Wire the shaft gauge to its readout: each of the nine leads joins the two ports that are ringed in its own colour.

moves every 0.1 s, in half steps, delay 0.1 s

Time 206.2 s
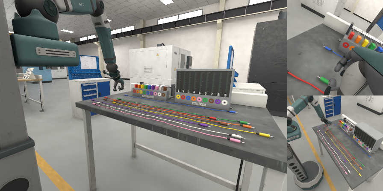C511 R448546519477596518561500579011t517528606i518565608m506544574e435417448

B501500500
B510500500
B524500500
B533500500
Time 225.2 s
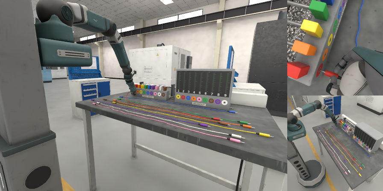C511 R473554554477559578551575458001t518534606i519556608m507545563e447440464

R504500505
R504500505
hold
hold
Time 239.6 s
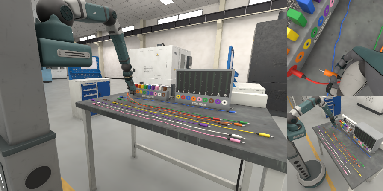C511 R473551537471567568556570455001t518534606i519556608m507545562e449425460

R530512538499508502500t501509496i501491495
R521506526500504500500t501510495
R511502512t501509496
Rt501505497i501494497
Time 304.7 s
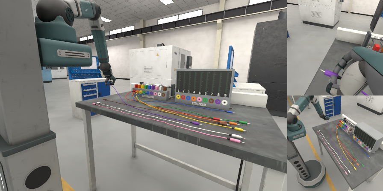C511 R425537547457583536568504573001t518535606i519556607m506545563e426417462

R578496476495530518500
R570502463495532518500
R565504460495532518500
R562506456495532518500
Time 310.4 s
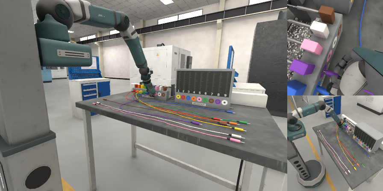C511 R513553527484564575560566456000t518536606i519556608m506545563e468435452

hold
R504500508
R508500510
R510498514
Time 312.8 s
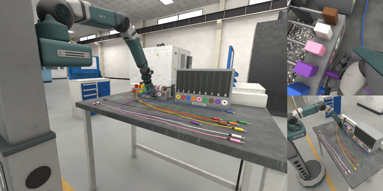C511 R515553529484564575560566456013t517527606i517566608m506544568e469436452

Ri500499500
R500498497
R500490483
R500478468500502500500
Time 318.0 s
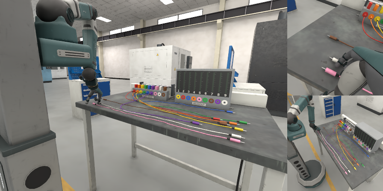C511 R411558479457590509558520579048t515503624i515589623m506544574e420420463

R512496494513504499500t500511484i501490487
R514494490517504500500t500509488i501491496
R514494490519506501500t501510494i501490499
R514494490519506501500t501509498i501495500
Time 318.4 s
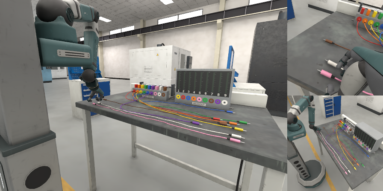C511 R414557478457588520560511579026t516518608i517573608m506544574e422423464

R514494490517506500500t501509499i501495500
R512496494514504500500t500502499i501495498m500500499
R508498496510502500500t500498500i500497500m500500501
R505498496508502499500t500500501
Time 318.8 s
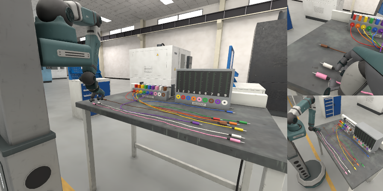C511 R417556477458585532563502577013t517526606i518565607m506544574e425429466

Rt501502501m500500501
R501500498t501504499i501495499m500500499
Rt501512495i502488494m500500497
Rt500501500i500501500m499500500
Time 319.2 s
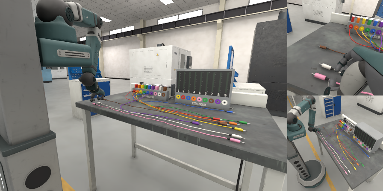C511 R417556477458584535564500577011t518528606i518563607m506544574e426431466

R500498500t499493501i498511502m500500501
R494494501494498501500t497480507i496524509
R489490502487496501500t498480514i497527518
R483484503482494502500t499478517i499521516
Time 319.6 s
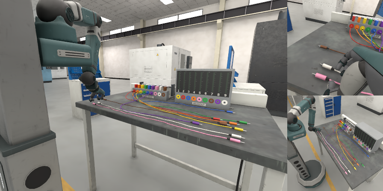C511 R417555477458585532563502578025t516520609i516576612m506544574e425429466

R481480503477494501500
R481480503477494501500t501493505
R481482503480494501500t499498501
R486486502486494500500t500499500
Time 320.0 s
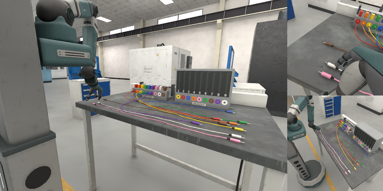C511 R413551477456588516560515579051t516502624i515593625m506544574e422417462

R491490503490496500500t499499500
R494494501
R497498500497500500500
R500500500
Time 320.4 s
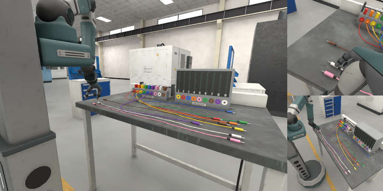C511 R411549477456589509558520579052t515502624i515592625m506544574e420411459

hold
R500502500
R500518500
R500532500
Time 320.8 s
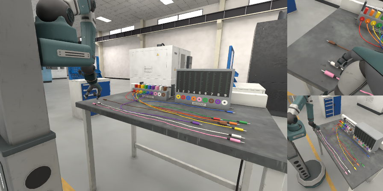C511 R411550477456589509558521579052t515502624i515592625m506544574e420411459

R500536500
R503534502
R509522508500500497500
R513510516t500502499i499496497
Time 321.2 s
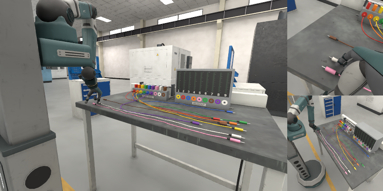C511 R411558477456590509558521579052t515502624i515592625m506544574e420418463

R513502509504500498500t501508494i500488485
R510498500508502499500t501512486i501487483
R510494492514504500500t500511484i501490486
R511494491517506500500t500510488i501490495
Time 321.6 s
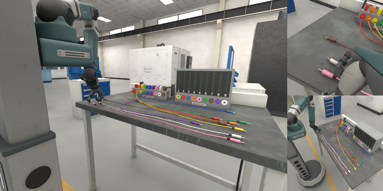C511 R413558479457590513559517579034t516512616i516578610m506544574e422420463

R512494489519506501500t501511494i501490499
R512494489519506501500t501509498i501495500
R511496491517506500500t502509499i501495500
R509498494514504500500t500499499i501497499
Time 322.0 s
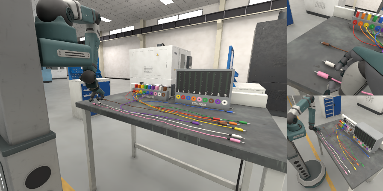C511 R416556477458587527562506578018t517524607i517569608m506544574e424426465

R508498496512504501500t500506497i502489495m500500498
R505496496509502501500t499500500i500498500m499500500
R502498497t500502500m500500501
Ri499500501m500500501
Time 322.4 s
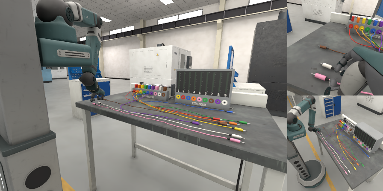C511 R417556477458584535564500577011t517528606i518563606m506544573e426431466

R500500500500500500500t501501501i500502501
Ri500501500
R499502502
R489512509504494498500
R479522520508488496500
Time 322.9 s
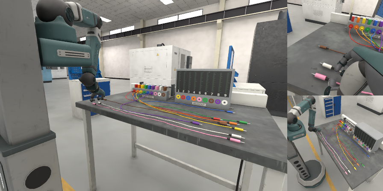C511 R417556477458584535563500577011t518528607i518565607m506544574e426431466

R474530523508488496500
R475534522507490497500
R486530512504494498500
R495524504t500505499i500495500
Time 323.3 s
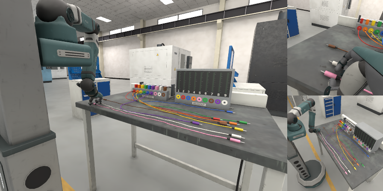C511 R412563482458583536557494582011t518528607i518565607m506544574e421439468

R500514500
hold
R502504501i500501500
Rt499501501i500501500
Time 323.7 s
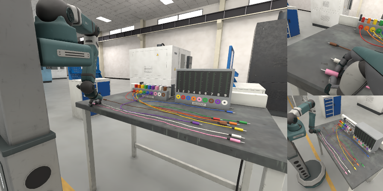C511 R411565482458583536556493582005t519533605i518561608m506543574e420442469

Rt499502501
Rt498503501
hold
Rt498502501
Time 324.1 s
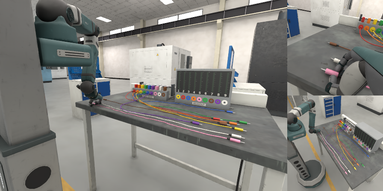C511 R412565482458583536557493582003t519535606i518562608m506544574e420442469

Rt498502501
hold
hold
Rt498497500i500499500
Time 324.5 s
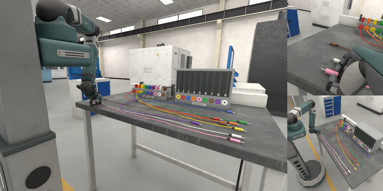C511 R412565482458583536557493582001t519537606i518562608m506544574e420442469

Rt499501498i501495498m500500498
Rt499505496i501492496m500500497
Rt500507497i502491496m500500497
Rt500507497m500500497
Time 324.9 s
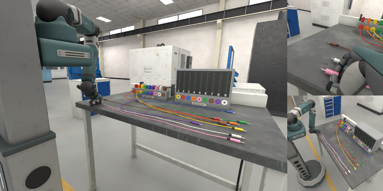C511 R412565482458583536557493582000t519537604i518559606m506544572e420442469

Ri501493497m500500497
R500502500t500508497m500500497
Rm500500497
Rm500500497
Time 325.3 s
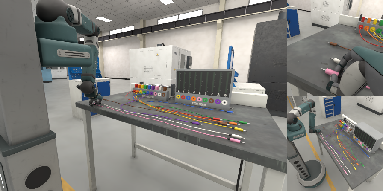C511 R412565482458583536556493582000t519538605i518559607m506544568e420442469

R500500500
R500490500m500500497
R500478500
R502474501t500505498i501495498m500501498
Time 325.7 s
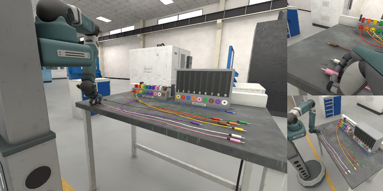C511 R411564482458583536556493582000t519538605i518559607m506544565e420441469

R501480498t500502499i501497499
R500488500m500501499
Ri500497499
Rt500503498
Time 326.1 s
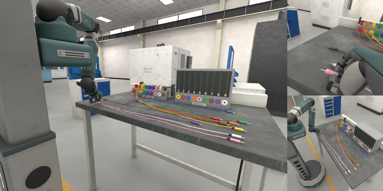C511 R412560482458583536557493582000t519537606i519559607m506545563e420437468

hold
hold
R503478502
R508456510501502498500
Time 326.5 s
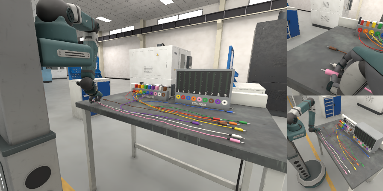C511 R412560482458583536557493582000t519537605i518559607m506545563e420437468

R524446532500506500500
R542446556500510500500
R553450571500512500500
R558456577500514500500
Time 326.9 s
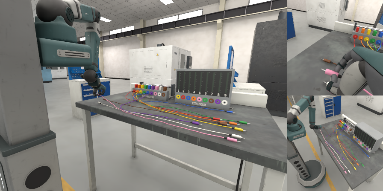C511 R418548491460583538561493579000t519537605i518559607m506545563e424423464

R560458578500512500500
R560458578500512500500t500504498
R562456579500510500500t501505498i501495498
R563456578500510500500t500504498i500496498
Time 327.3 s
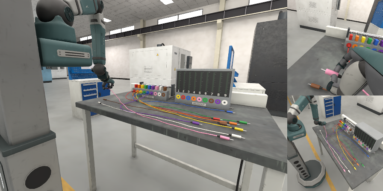C511 R431539509464583542568493573000t518537605i518559607m506545563e431412459

R563458578500510500500
R565458575500510500500
R571464562499516504500t501505498i501495498
R578470545498522510500t501506497
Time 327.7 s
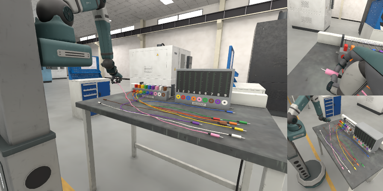C511 R444530526466583544574494567000t519538605i518559607m506545563e436406454

R575482515496526517500t501507497i501493497
R566494490495528521500t500506497i501495498
R557502474495530521500t500505498
R554506467495530521500t500503499i500497499
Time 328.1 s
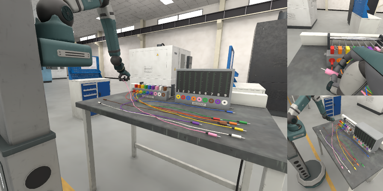C511 R459526529464580548586507551000t519538606i518559608m506545563e442404452

R554508464495530521500t500503498
R551508465496530519500
R551508465496530519500t501504498i501496498
R551508465496532519500
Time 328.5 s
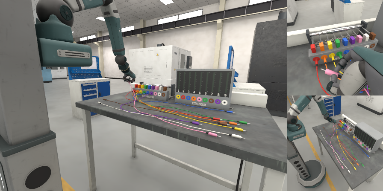C511 R470528522464576554593523530000t519537606i518559608m506545563e448403449

R551508465496532519500
R551508465496532519500
R550508467497532518500
R548508465497532518500
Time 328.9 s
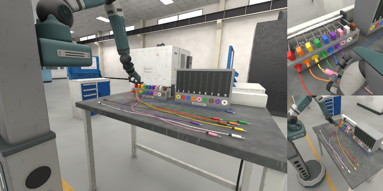C511 R481530515466572561592538506000t519537606i518559608m506545563e453403446

R548506465497532518500
R550506467497532518500
R550508467497532518500
R552510468499532516500
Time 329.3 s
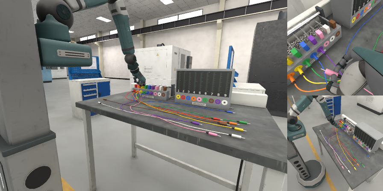C511 R491531508472568568585551483000t519537606i518559608m506545563e458403443

R551514472499532516500
R551522479499532516500
R556538497497530515500
R557556516497526515500t500505498
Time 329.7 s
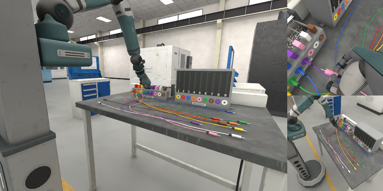C511 R503535504481566573571560464000t519537606i518559608m506545563e464406441

R552566531498520510500
R544566542500512507500t500506497i500495498
R537554545499508504500t501507496i501494497
R532536542i501493497
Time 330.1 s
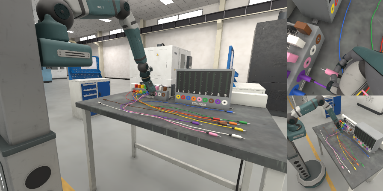C511 R513549512485566574561565454000t519538606i518559608m506545563e470421446

R526520533500502500500t501508495i502492496
R520508524t500507496i501493497
R512500514t500506497i501494498
Rt500504498i500496498
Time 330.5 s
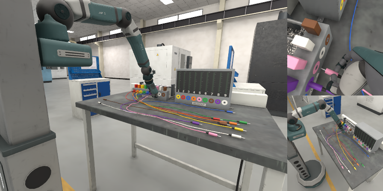C511 R518553519486566574559565453000t519538606i518559608m506545563e472432449

hold
hold
R502500501500494497500
R504502505496488495500
